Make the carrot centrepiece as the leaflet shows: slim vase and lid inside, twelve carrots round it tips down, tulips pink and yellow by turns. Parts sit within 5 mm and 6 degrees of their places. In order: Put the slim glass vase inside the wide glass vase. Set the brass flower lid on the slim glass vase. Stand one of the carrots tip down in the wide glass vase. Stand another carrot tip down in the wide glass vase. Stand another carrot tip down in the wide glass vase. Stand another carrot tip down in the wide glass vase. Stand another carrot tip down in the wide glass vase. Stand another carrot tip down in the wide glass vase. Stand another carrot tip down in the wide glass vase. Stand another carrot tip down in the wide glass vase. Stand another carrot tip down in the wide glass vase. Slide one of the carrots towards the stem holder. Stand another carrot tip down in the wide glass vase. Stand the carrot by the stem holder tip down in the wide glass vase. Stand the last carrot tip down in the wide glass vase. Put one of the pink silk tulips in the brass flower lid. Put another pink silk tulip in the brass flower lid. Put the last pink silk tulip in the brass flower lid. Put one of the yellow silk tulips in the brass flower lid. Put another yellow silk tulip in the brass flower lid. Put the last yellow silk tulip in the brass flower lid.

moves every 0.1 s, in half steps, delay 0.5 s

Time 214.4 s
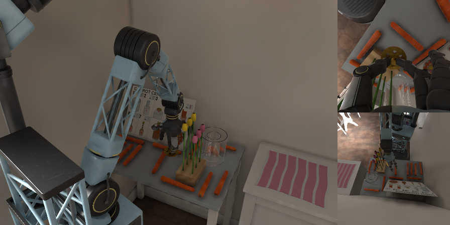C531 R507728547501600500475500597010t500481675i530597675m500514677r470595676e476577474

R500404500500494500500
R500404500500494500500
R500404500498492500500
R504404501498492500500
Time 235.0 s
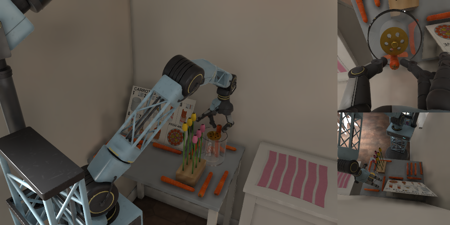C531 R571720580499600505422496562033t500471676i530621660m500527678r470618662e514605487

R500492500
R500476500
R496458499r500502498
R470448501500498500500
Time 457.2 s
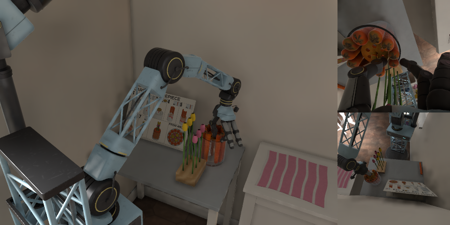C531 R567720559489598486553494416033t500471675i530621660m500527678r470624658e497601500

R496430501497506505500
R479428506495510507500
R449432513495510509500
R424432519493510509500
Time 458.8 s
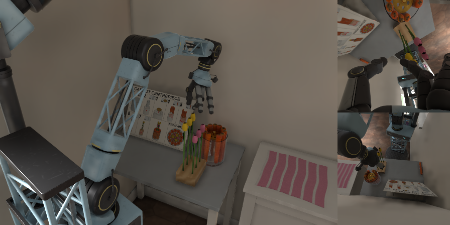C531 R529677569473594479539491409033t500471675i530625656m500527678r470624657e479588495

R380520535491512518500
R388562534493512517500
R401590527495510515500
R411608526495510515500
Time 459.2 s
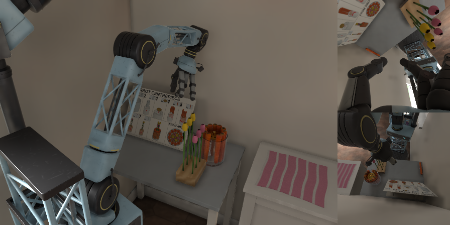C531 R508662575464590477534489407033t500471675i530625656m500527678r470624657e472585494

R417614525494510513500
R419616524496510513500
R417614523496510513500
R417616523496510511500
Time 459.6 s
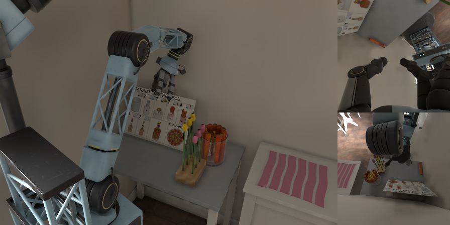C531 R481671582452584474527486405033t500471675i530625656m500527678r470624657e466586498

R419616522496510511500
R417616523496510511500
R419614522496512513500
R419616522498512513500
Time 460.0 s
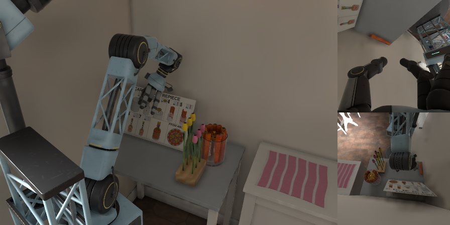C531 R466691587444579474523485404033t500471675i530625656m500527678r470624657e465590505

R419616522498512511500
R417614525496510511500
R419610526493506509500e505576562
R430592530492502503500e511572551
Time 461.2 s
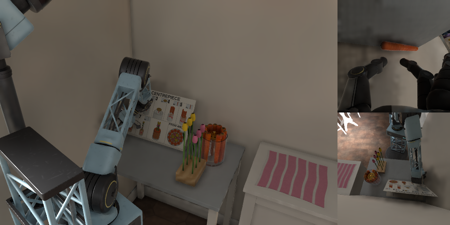C531 R419750603432567471513472405033t500471675i530625656m500527678r470624657e466624537

R503518506500502500500
R504534510
R504540510
R503532504
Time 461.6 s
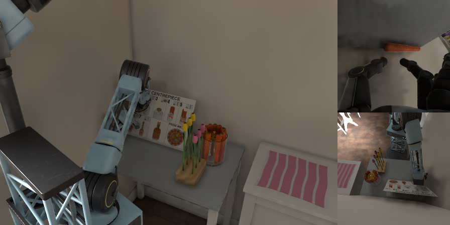C531 R418752604433567469512469406033t500471675i530625656m500527678r470624657e466628539

R509520494502500500500
R516510487
R525504479502498500500
R530504476502498498500t500500501
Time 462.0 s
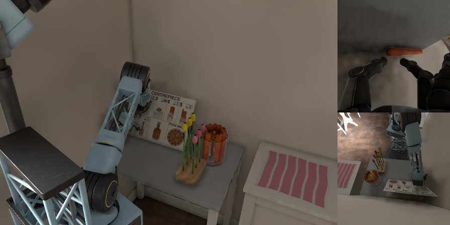C531 R419757605433567469512469406033t500471675i530625656m500527678r470624657e466631541

R534504474502498498500
R536504471502498500500
R533504470500496500500
R533504468
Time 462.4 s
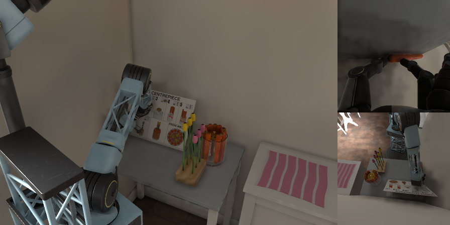C531 R421760604433567470513470405033t500471675i530625656m500527678r470624657e468633541

R531504466500498500500t500499501
R530504464500498500500
R526504463498498500500
R524504461498498500500
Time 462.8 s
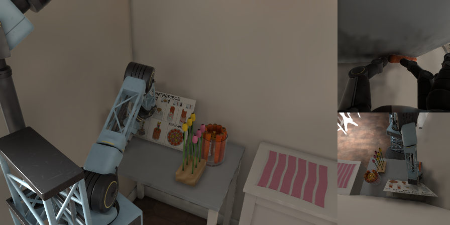C531 R428760599433568470514472405033t500472676i530625656m500527678r470624657e472630539

R523506459498498502500t500499500
R521506460498496502500
R519506460
R519506458496498503500
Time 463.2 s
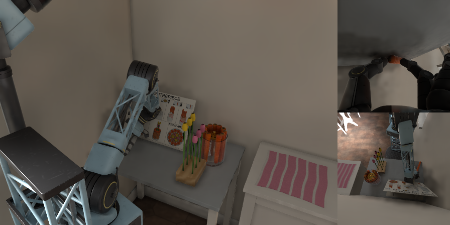C531 R433760593433568470515473405033t500471676i530625656m500527678r470624657e474628536

R516506454
R513504457496498503500
R508492462496498503500e516488485
R505476473
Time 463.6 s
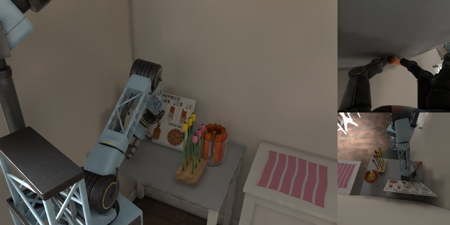C531 R438760584432567469518474405034t500470676i530625656m500527678r470624657e479624533

R503462485t500501500
R501460496
R500476502
hold
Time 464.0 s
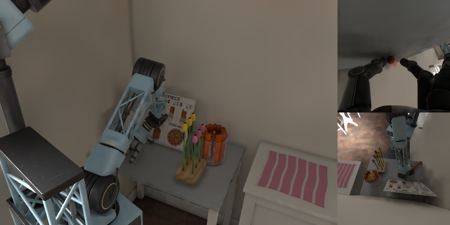C531 R441760576430565468519474405034t500470676i530625656m500527678r470624657e482622529

hold
hold
R502498502502488500500
R505496503508472497500
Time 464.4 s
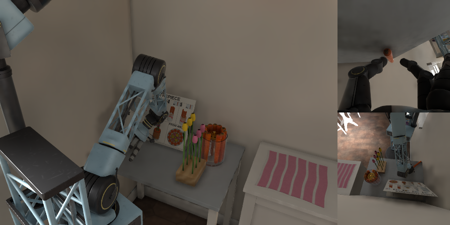C531 R441753575431564468519473405034t500470676i530625656m500527678r470624657e482618526

R507496507513450494500
R511494506517430491500
R514492508520414488500
R514492508524404488500
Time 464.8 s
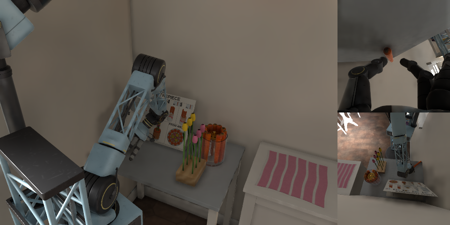C531 R441753575431564467520473406033t500471676i530625656m500527678r470624657e482617526

R511492506525406490500e436480505
R509492503523412490500e460476493
R504492501523414492500e475470482
R498494500524412498500e481464475
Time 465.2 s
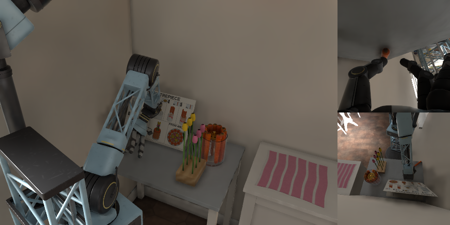C531 R444752575451571450555481418033t500471676i530625656m500527678r470624657e475618530

R489494498525410502500
R485496495525404506500e477446459
R477496494524400512500e486444454
R475498494522398519500e499446449
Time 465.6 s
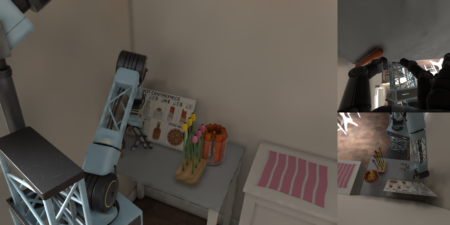C531 R448751576491583444593487466033t500471676i530625656m500527678r470624657e464615531

R473496495518398521500e511452449
R472496493514398524500e530462450
R474498492508400525500e547474457
R479500494504406526500
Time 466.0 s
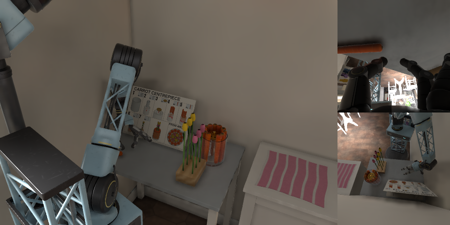C531 R446750576520591464595491530033t500471676i530625656m500527678r470624657e460607525

R481500497501412526500
R484500499498422525500
R486500498498432521500e577522487
R489502498499450516500e563522491
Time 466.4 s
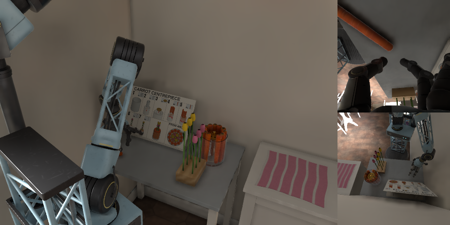C531 R441750576521597491551497586033t500471676i530625656m500527678r470624657e462597515

R494500499500470510500e542516495
R496500499499486506500
hold
hold
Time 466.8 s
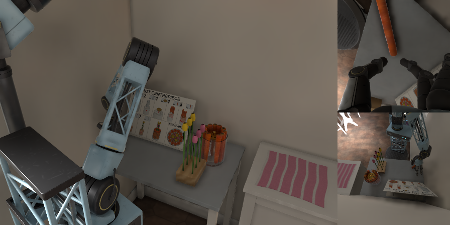C531 R436750576506600500492501600033t500471676i530625656m500527678r470624657e475597510

R502520500500502500500t500499500m500501500
R500542500
R500552500
R498546500t500499500
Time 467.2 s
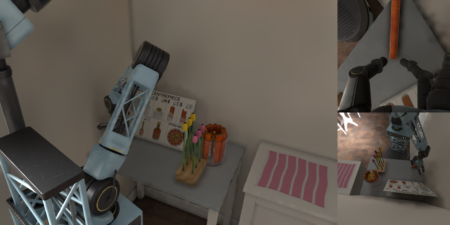C531 R435750576500600500471500596033t500471676i530625656m500527678r470624657e485600509

R500534500
R500524498
R500512498
hold
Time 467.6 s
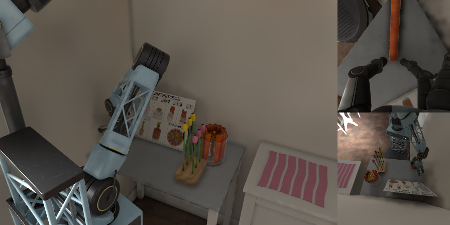C531 R435756576500600500472500596034t500470676i530625656m500528678r470624657e484602511

R500506500
Rt500499500
Rt500501500m500498500
R500504500t500505500m500495500
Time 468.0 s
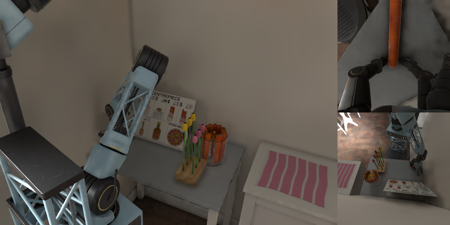C531 R435762576500600500472500596035t500470676i530625656m500528678r470624657e483606516

R502504500t500504500
Rt500505500m500495500
Rt500505500m500495500
R500502502t500505500m500495500
Rt500505500m500495500
Rt500501500m500499500
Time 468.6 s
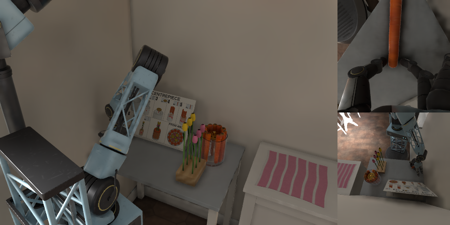C531 R435762576500600500472500596032t500470676i530625656m500526678r470624657e483606516

Rt500504499i500498502m500495498r500499501
Rt500507497i500493506m500491496r500493506
Rt500509497i500493506m500488495
Ri500492506m500489496r500492506
Ri500492506r500492506
Ri500492506r500492506
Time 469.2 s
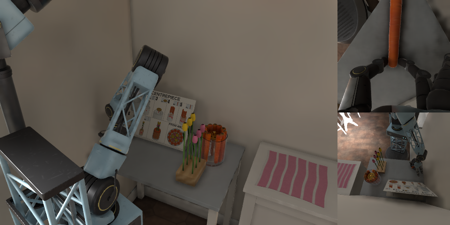C531 R435762576500600499472501596024t500473676i530625656m500521678r470624657e483606516

Ri500492505r500492505
R500500502i500492505r500492505
R502486502501500506500i500492505m500490497r500492505
R502470502498500511500i500492505r500492505e540500475
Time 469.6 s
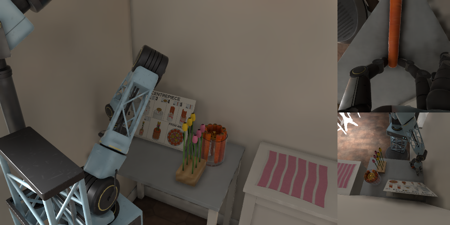C531 R435762576500600499472501596022t500474676i530618662m500519677r470618663e483606516

R504458499496500513500i500492505r500492504e551500469
R504454499497500515500t500507498i500493504m500490497r500495502
R502454502497500517500r500497501
R504454499495500517500r500496502
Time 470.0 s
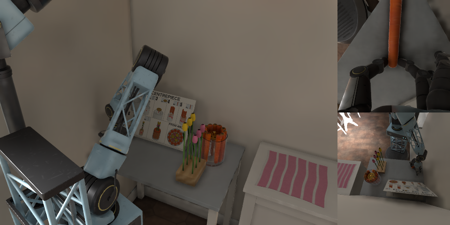C531 R435762576500600499472500596022t500474676i530607670m500519677r470607670e484606515

R502456502495500517500
R502456502495500517500
R504456499495500517500
R504456499493500517500
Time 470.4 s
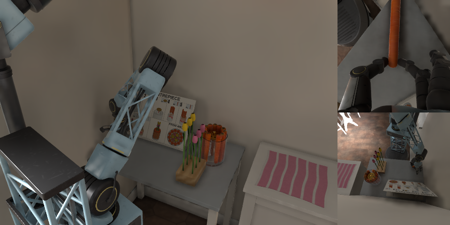C531 R435754576492600498472500596022t500475676i530599675m500520678r470598675e492606510

R504454501493500519500e551524477
R502452502495500517500e545520476
R502436500499502504500e507484472
R498416498502500487500e466448467
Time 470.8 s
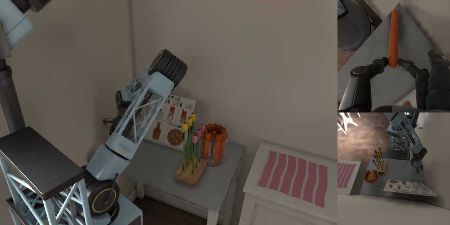C531 R435745576480598495472499596021t500475676i530597676m500519678r470595676e501607504

R493404497506500477500e443428463
R494404499507500470500e426422462
R494398499507500470500e415418458
R492390499507500470500e412424452
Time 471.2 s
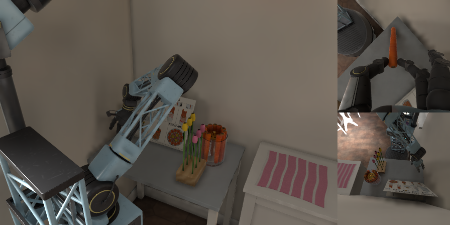C531 R436735576468595491472499596021t500475675i530597676m500519678r470594677e510610498

R496382499506500477500e426434448
R498376498503500483500e442448449
R500374498e459460452
R502374500499502496500e470470457
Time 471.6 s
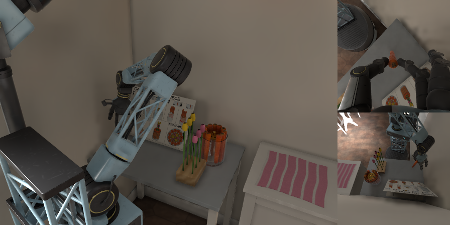C531 R436717576482598495472499596020t500475675i530597676m500519678r470594677e500596490

R514374498500510498500e472472454
R530376495498522500500e469472451
R561386487498546500500e461470442
R596402481498574500500e454468435
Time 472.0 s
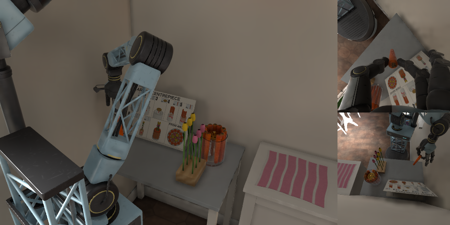C531 R435692576498600500472499596019t500476675i530597676m500518677r470594677e485582479

R612426476498588500500e453472441
R610448477498586500500
R602464480498580500500e456484469
R600468480500578500500e450484480
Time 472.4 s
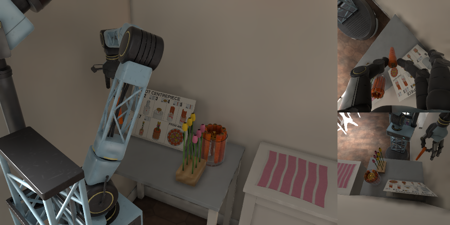C531 R439663575500600501483499599019t500476675i530597676m500518677r470594677e476574465

R598466479500576498500e461490486
R598464481500576498500
R614462478500588500500
R631456473500602500500t500507498
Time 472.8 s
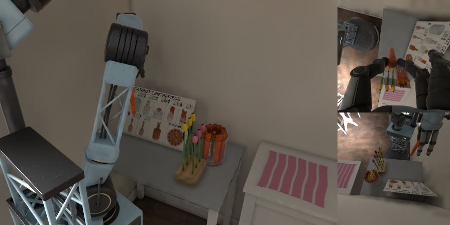C531 R458650571499600501535500594019t500476675i530597676m500518677r470594677e468569456

R639452470500608500500
R639452472498610498500
R639454472498608498500
R639456472500608498500e553516515
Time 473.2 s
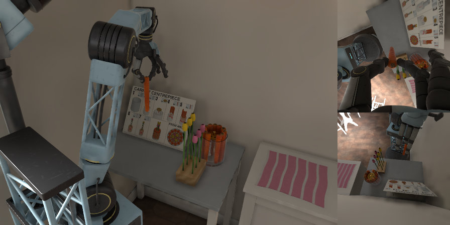C531 R478643567499600501580500560018t500476675i530597676m500517677r470594677e461567452

R637454470500608500500
R639454470500608500500
R636470474500606498500
R630494475498604498500
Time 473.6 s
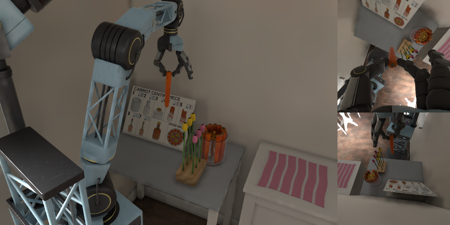C531 R506633561499600501599501487018t500477675i530597676m500518677r470594677e465568453

R610538479500588500500
R581588486500562498500e535514504
R545624490500536498500e519506493
R520644497500516498500e508502490
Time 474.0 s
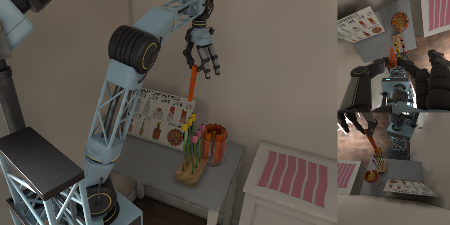C531 R535623555499600501560501420018t500477675i530597676m500518677r470594677e477572457

R504646501e505500493
R498632500e508502497
R498604498
R498572500
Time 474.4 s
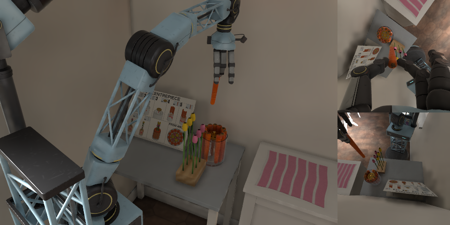C531 R559633551500600500498500400018t500477675i530597676m500518677r470594677e488577461

R498540500
R498516500
hold
hold
